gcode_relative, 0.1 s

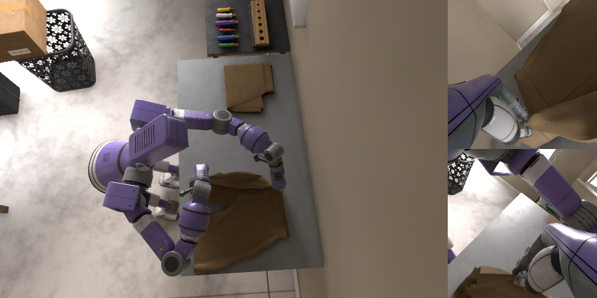R 331 -8 181, -1 5 -100, -23 97 5, 0, tips 14 39 124, 22 48 125, 3 48 124, -13 47 122. L 692 30 97, 16 6 -98, -31 95 1, 0, tips 15 -39 124, 21 -55 126, 1 -51 125, -12 -47 122. Base. Camera 529 -345 1627, -7 32 -95, 99 17 -2

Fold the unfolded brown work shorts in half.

M100 (base) 3.8 -14.3 0.0
